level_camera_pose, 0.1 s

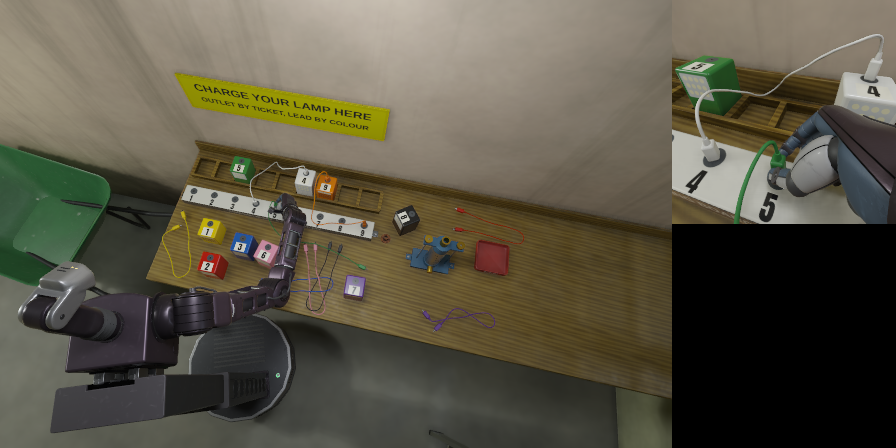R -251 1321 611, -62 78 12, 25 5 97, 2, tips 11 29 104, 13 50 105, 6 37 53, -9 36 47, -18 35 43. Base. Camera 1387, -1 93 37, 100 1 0
R437830403438578512525505597002t500500500i500500500m500500500r500500500l500500500 B500500500

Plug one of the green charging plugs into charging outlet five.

R437832402439578514525502597000t505519493i504481492r500500499
